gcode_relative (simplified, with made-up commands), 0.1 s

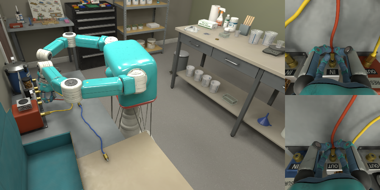R 553 -169 49, 21 5 -98, 54 82 16, 13, tips 0 -9 121, 12 0 122, 0 17 122, -15 0 121. L 524 11 51, 13 4 -99, -82 57 -9, 13, tips 0 11 122, 11 0 122, 0 -16 122, -16 0 122. Base. Camera 352 1062 768, -31 -75 -58, -93 35 5

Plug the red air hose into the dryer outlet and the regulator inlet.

T1 G91 G1 X2.7 Y0.4 Z0.1 A0.0 B0.0 C0.0 S0.0
T2 G91 G1 X2.5 Y0.4 Z-0.4 A0.0 B0.0 C0.0 S0.0
